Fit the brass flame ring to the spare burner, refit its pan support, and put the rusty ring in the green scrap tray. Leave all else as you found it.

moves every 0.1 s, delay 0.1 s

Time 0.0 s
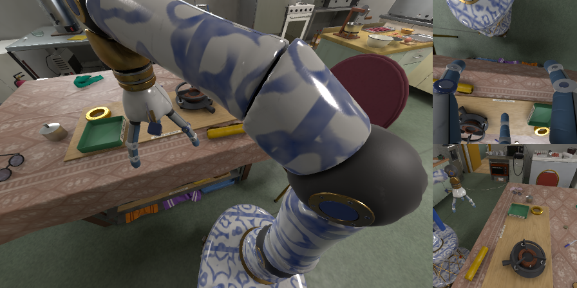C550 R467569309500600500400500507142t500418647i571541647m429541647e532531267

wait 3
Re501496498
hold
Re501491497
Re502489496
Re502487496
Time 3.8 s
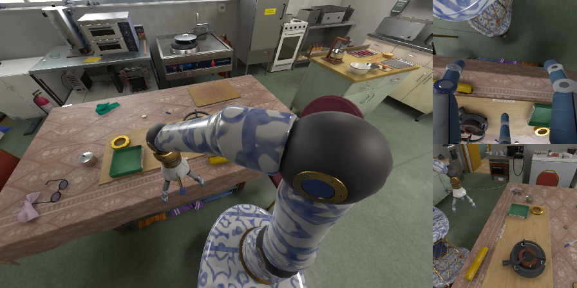C550 R467631309501600500400501507142t500418647i571541647m429541647e530533271

hold
Re499496501
hold
hold
hold
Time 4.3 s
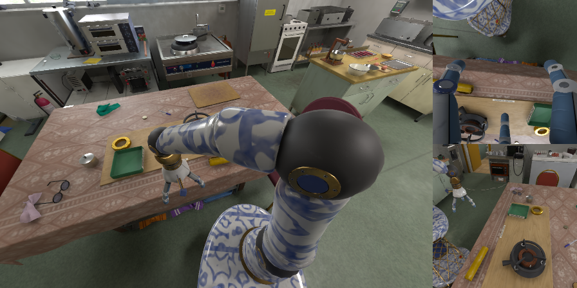C550 R467633309500600500400500507142t500418647i571541647m429541647e529533273

hold
B500501500
B501506500
B503513500
B505520500
B507526499
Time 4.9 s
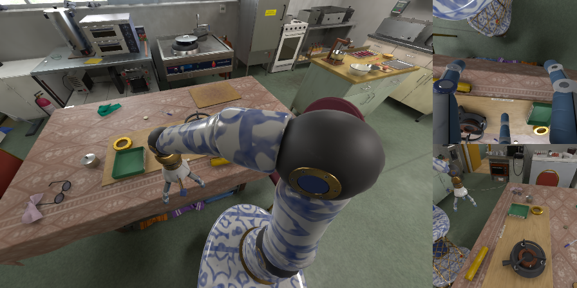C550 R467633309500600500400500507142t500418647i571541647m429541647e530533272

B509532499
B510538500
B511544500
B512548499
B513552499
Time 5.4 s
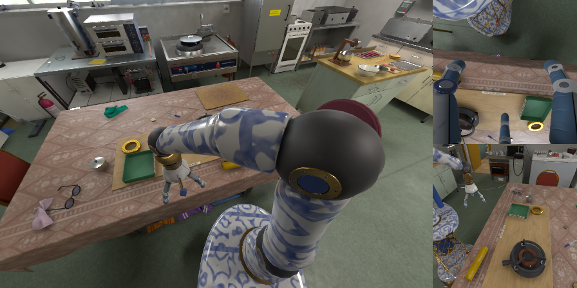C550 R467633309500600500400500507142t500418647i571541647m429541647e532533272

B513555499
B514556499
B515557499
B515558500
B514558500
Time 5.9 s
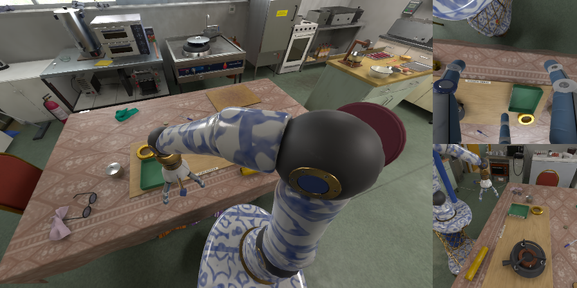C550 R467633309500600500400500507142t500418647i571541647m429541647e532533271

B513556499
B513553499
B513549499
B512546499
B510541499
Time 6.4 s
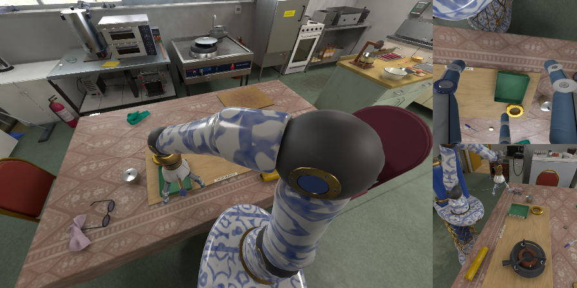C550 R467633309500600500400500507142t500418647i571541647m429541647e529533272

B509536500
B508530500
B506523500
B504516500
B502509500
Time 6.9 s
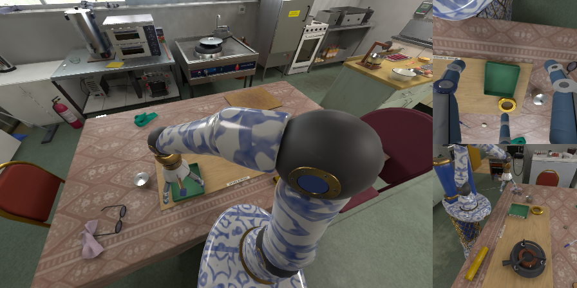C550 R468633309500600500400500507142t500418647i571541647m429541647e531533272

hold
hold
R507501505500502500500t500502500i499499500m501499500
R512503512500504500500t500505500i496498500m504498500
R520505519500507501500m504498500
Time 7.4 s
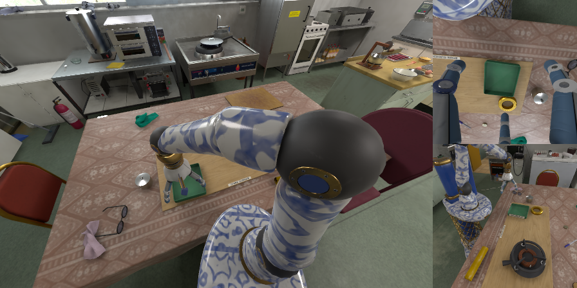C550 R469633310500600500400500509142t500419647i570540647m430540647e530533273

R526506525501510501500t500504500i496498500m504498500
R533508531501512500500t500505501i493496502m507496502
R536509534501512500500t500500499i499499500m501499500
R538510536501513500500t500502501i495497501m505497501
R539510536501514500500t500508502i489493502m511493502
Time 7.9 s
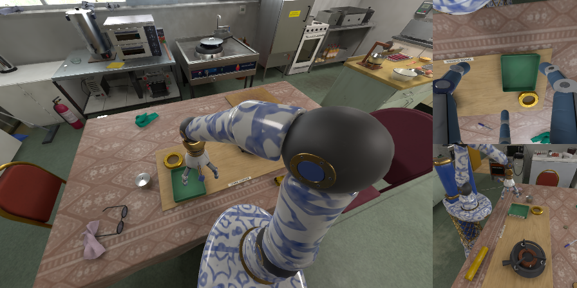C550 R485637326499600501404499529131t500425647i563537648m437537648e533532274

R539510536501514500500t500499500i502501499m498501499
R538510536501514500500t500497499
R538510536501514500500
R538509536501513500500
R539509536501513500500
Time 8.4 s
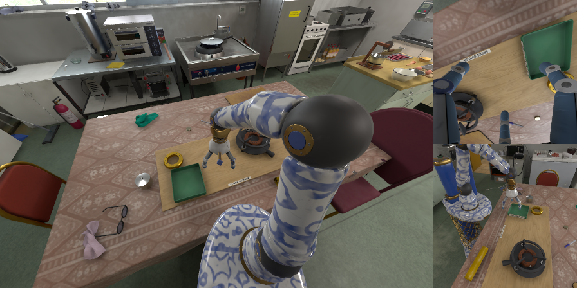C550 R508643348498600502416498555133t500425647i564537647m436537647e537535286

R539510535501514500500
R538511535502514500500
R538510535502513500500
R538510536501513500500
R538510536501514500500
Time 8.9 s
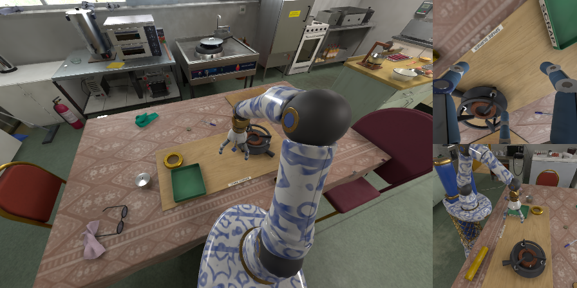C550 R526648365498600503431496572134t500424647i565537647m435537647e542540296

R539510536501514500500
R538510535502513501500
R538510535502513501500
R537509536501514500500
R537510536501514500500
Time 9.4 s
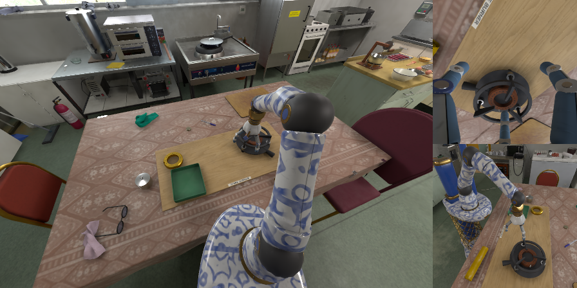C550 R549654387497600504454495589134t500424647i565537647m435537647e550552313

R536510534502513500500
R533508531502512500500
R527507526501510500500
R519505520501507500500
R513503513501505500500
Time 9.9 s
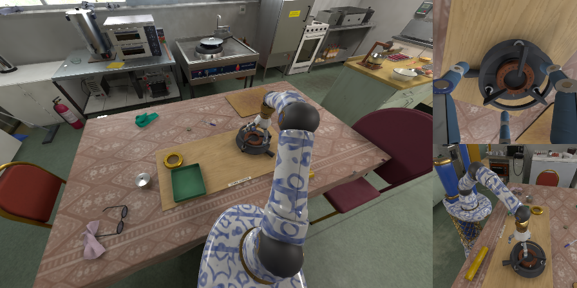C550 R565658401498600505472494596134t500424647i565537647m435537647e556564322

R506501506
R502501502
hold
hold
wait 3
R499499500
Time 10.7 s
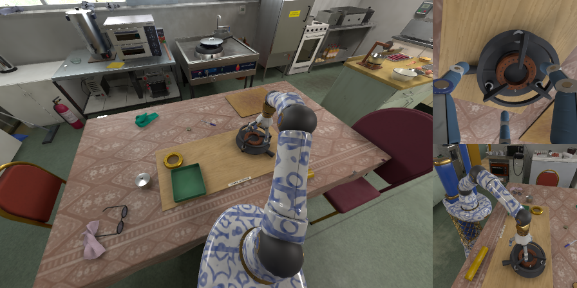C550 R567659404498600506475493597134t500424647i565537647m435537647e557568325

hold
hold
hold
R499508498
R499517496
R499524496
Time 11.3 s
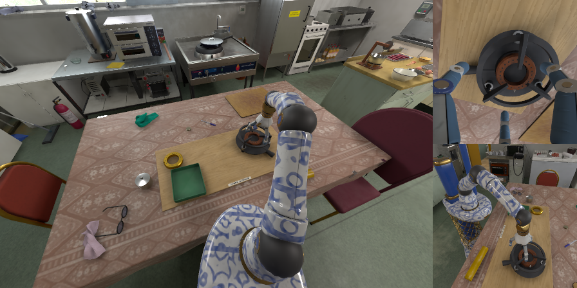C550 R567660404498600506475493597134t500424647i565537647m435537647e557568325

R500527498
R500524499
R500518500
R500509500
hold
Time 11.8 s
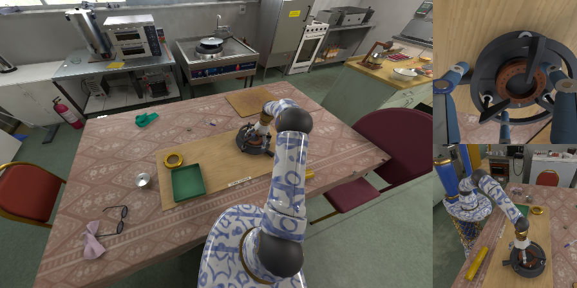C550 R566673403498600506475493597134t500424647i565537647m435537647e557572328

hold
Rt500504500i498499500m502499500
Rt500506500i496498500m504498500
hold
Rt500503500i496498500m504498500
Ri496498500m504498500
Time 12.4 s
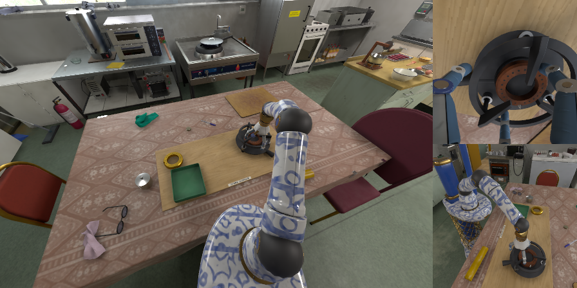C550 R567673403498600506475493597124t500430647i561535647m439535647e557572328

Rt500502500
Rt500502500i496498500m504498500
Rt500503500i496498500m504498500
Rt500503500i496498500m504498500
Rt500503500i496498500m504498500
Rt500503500i496498500m504498500
Rt500499500i496498500m504498500
Ri496497500m504497500
Rt500505500i495497500m505497500
Rt500516500i483490499m517490499
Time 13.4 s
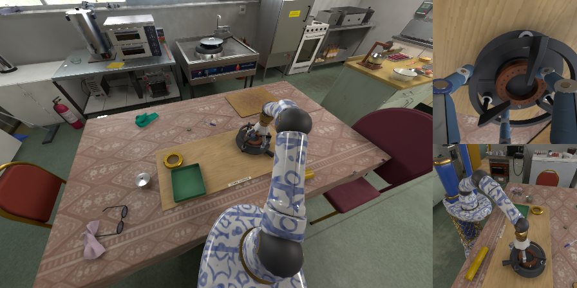C550 R566673403498600506475493597107t500435647i551530647m449530647e557572328

Rt500525499i472483496m528483496
R500498499t500527499i468480495m532481495
R500492499i471480495m530480495
R500485500i473480495m527480495
R500476499t500528498i475479495m525479495
R500471498i477478495m524479495
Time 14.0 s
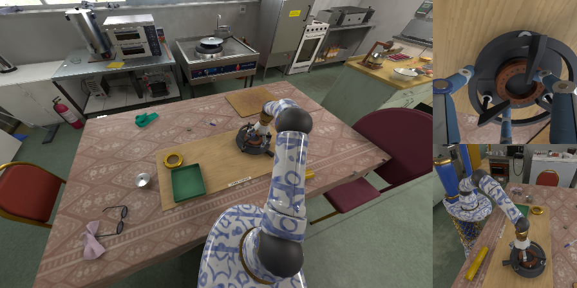C550 R566671402498600506476494597099t500436647i545531647m455530647e557572327

R501473498
R500475500t500529499i478478495m522479495
R500484501
Ri479478495m520478495
R500497500
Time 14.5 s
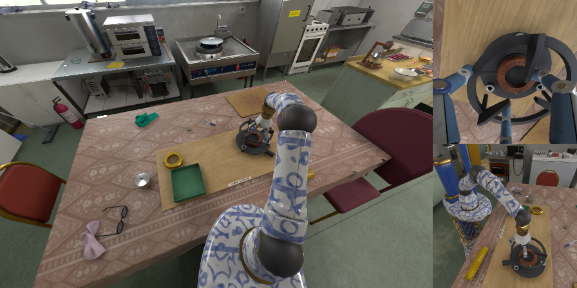C550 R566660402498600505475494597099t500434646i545529647m456529647e556567325

Ri480477495m520478495
R499496499502500500500
R496494493
R491491486503500501500i481477495m519478495
R485491475
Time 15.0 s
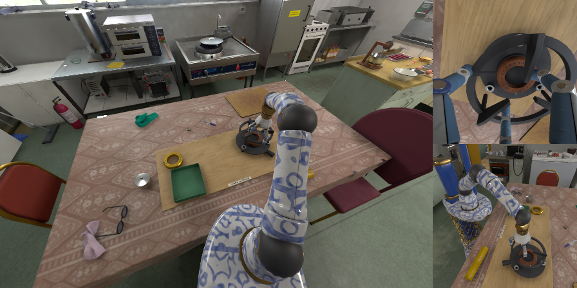C550 R566660401499600506475494597099t500433646i545528647m456528647e556566323

R479494467502500501500
R474496460i482477495m518478495
R471496455502500501500
R470496453i483477495m517478495
R469496452501500501500
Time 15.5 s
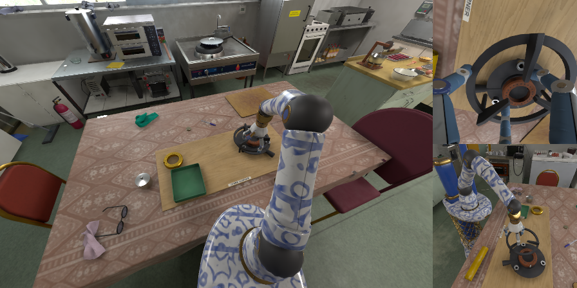C550 R554659383498600509476491597099t500432646i545528647m456527647e551551310

R469497453501500501500i484477495m516478495
R469498454
R472506457501500501500
R475516462501501502500i485477496m515478496
R483527474
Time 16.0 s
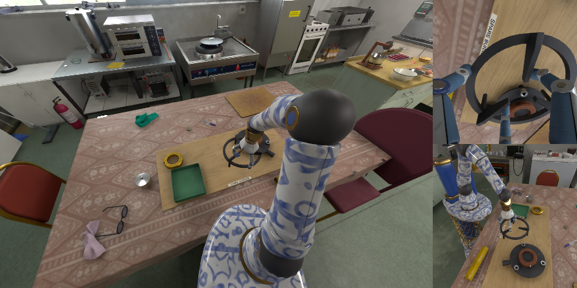C550 R538660358497599510475489596099t500432646i545527647m456527647e543540296

R491534486501500501500m513478496
R498531495
R500522499
R500514499t500533500i486478496m512478496
R500511500500500500500t500524502i487487498m512487498
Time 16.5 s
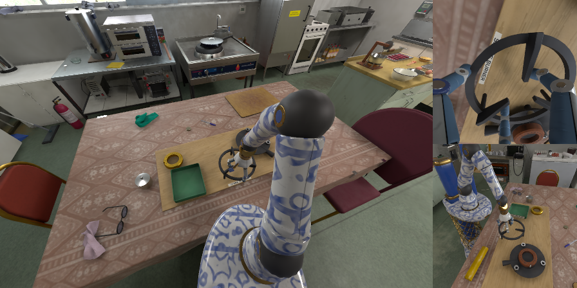C550 R533676351496599510476489597099t500431645i545526647m456526647e541544303

R500505499t500509502i497494500m503495500
R500500500t500500499i501500500m499500500
Rt500499500i501501500m499501500
Rt500499500i502501500m498501500
Rt500499500i502501500m498501500
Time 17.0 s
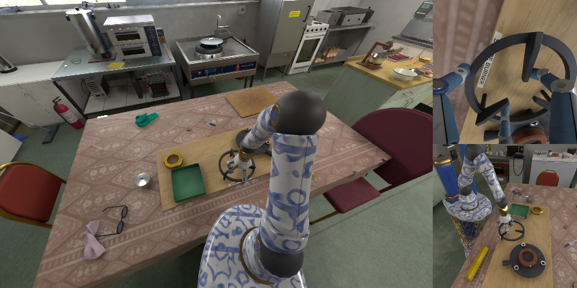C550 R533680351496599510476489597103t500428645i546527647m454527647e541546306

Rt500498500i507503500m493503500
Rt500496500i512506499m487507499
Rt500492500i516509499m484509499
Rt500494501i514508499m486508499
Rt500499501
Rt500503502
